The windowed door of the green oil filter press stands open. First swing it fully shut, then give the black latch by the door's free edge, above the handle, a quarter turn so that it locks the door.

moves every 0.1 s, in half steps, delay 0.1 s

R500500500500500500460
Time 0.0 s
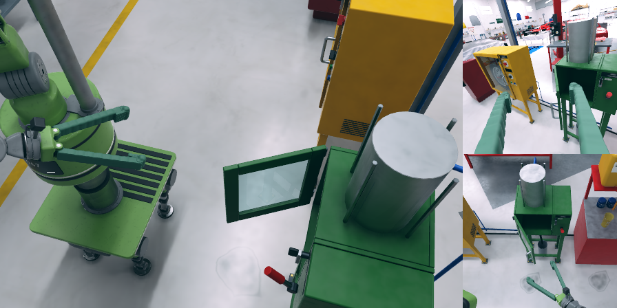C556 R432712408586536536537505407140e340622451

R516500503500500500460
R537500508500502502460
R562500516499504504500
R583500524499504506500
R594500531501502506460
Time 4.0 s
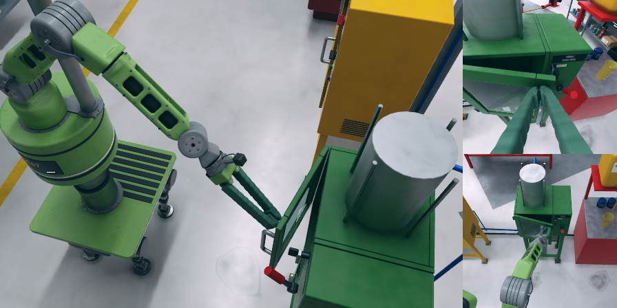C556 R526764368563567462463483409000e403654438

R562488460499506496500
R547490471499504496500
R535494479
R526496485501502496500
R521496490
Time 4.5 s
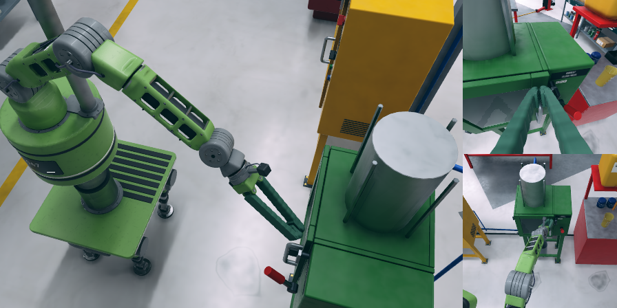C556 R538763362564566460459485410000e409664435

hold
R505498497498500498500
hold
hold
R490498500500496492500
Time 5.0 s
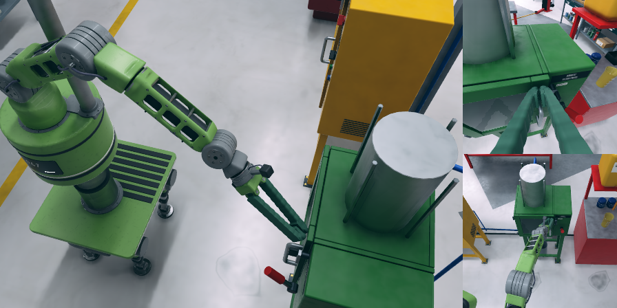C556 R539763361564565460459485410000e410665435

R472500504500492484500
R454506504499492475500
R449510499497490467516
R455514492496490464500
R462516486496490464536
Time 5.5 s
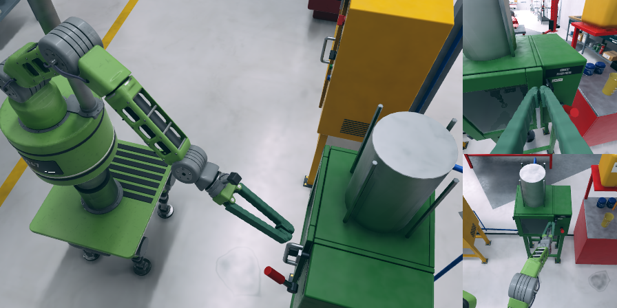C556 R528764361581545464463492407000e403660429

R471516481494490464500
R480516479494490464500
R490516479496490464500
R498512481496490464500
R510506484495492466500
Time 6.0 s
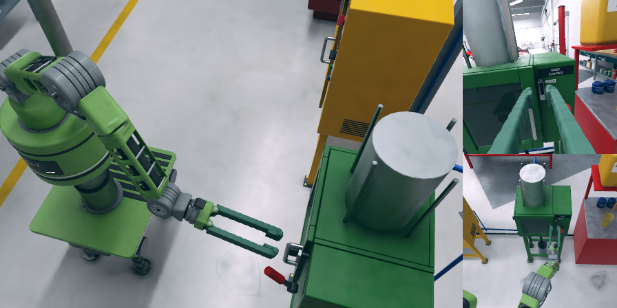C556 R523768355594514470470498405036e404676414

R523504487494494472500
R536502487496496483500
R541502489
R539500492
R530500492
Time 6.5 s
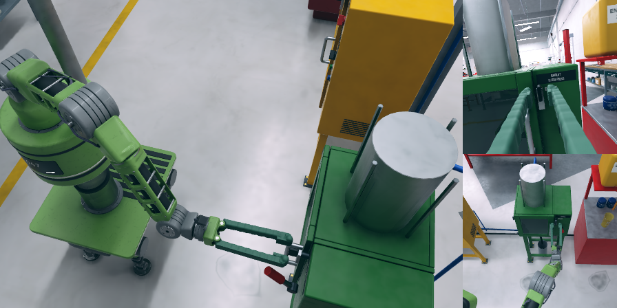C556 R532768352596500473473500404036e409690411

R517502496
hold
hold
hold
R500500498500500500464
hold
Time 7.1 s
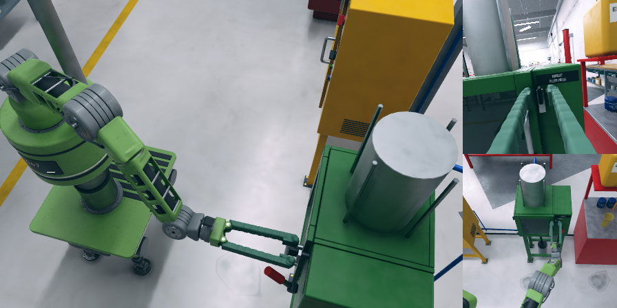C556 R534769351596500473473500404036e410692411

R500500500
hold
hold
hold
hold
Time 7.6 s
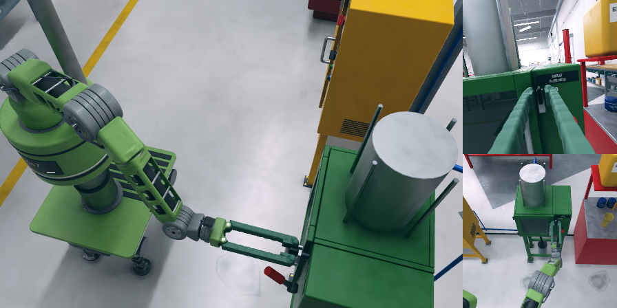C556 R534769351596500473473500404015e410692411

hold
hold
hold
R500500500504500499500
R500500500526500491500
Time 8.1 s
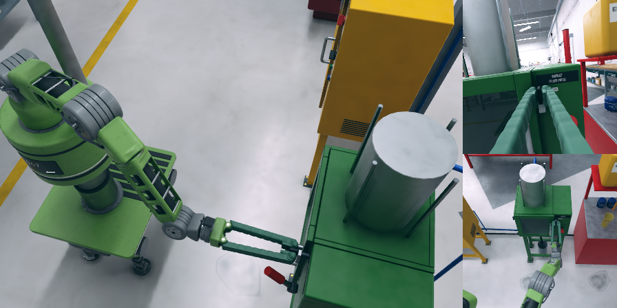C556 R534769351596500473473500404009e410692411

R500500500552500485500
R500500500577500478500
R500500500592500473500
R500500500598500472500
R500500502598500472500
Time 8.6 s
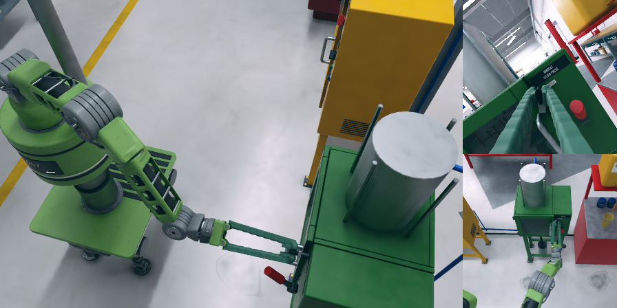C556 R534769351596500473481571432009e410692411

R500500502594500473500
R500500502587500476500
R500500502570500480500
R500500502550500486500
R500500502528500492500
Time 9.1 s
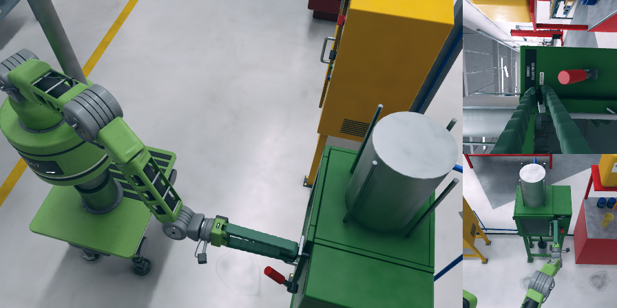C556 R534769351596500472498600493009e410692411

hold
hold
R500500502502500500521
hold
hold
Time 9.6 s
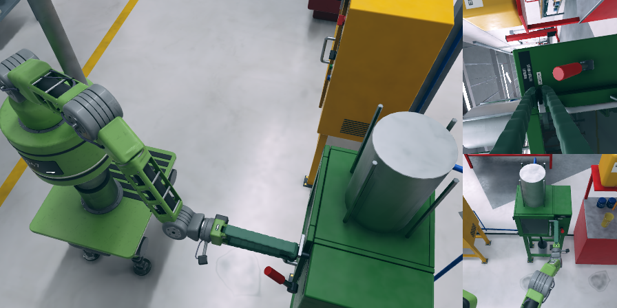C556 R534769351596500472500600501009e410692411

hold
hold
hold
hold
hold
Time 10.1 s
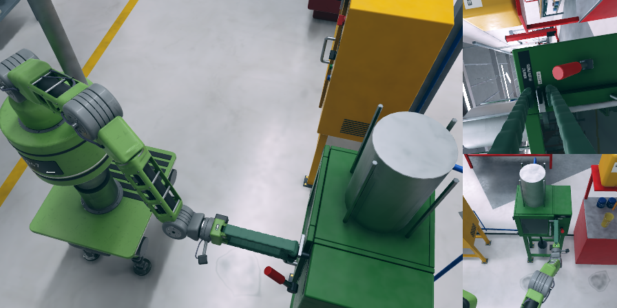C556 R534769351596500472500600502030e410691411

R496498501500500500510
R472500506
R444500514500500500530
R417498523
R406500527
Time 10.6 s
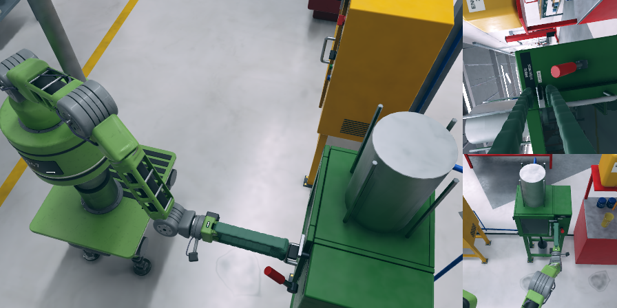C556 R522768354596501472500600502036e406685410

R414500526
R432500520
R463500510
hold
R500502500
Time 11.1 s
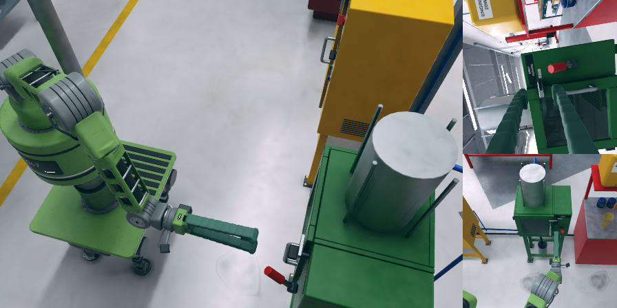C556 R508768358596500472500600502060e401679408

hold
hold
hold
hold
hold
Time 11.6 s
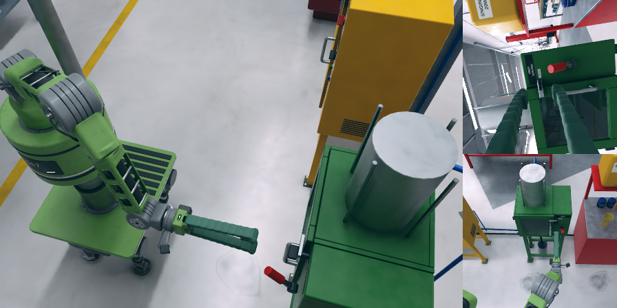C556 R508769358596500472500600502060e401680408

hold
hold
hold
hold
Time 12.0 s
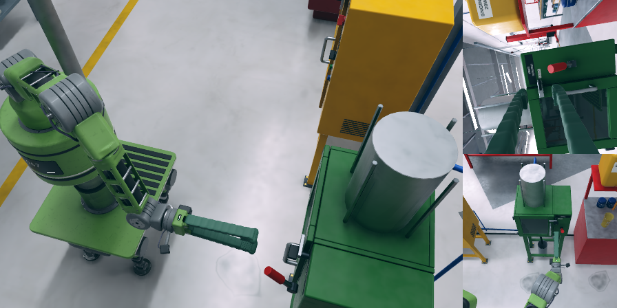C556 R508769358596500472500600502060e401680408

hold
R500500500
done
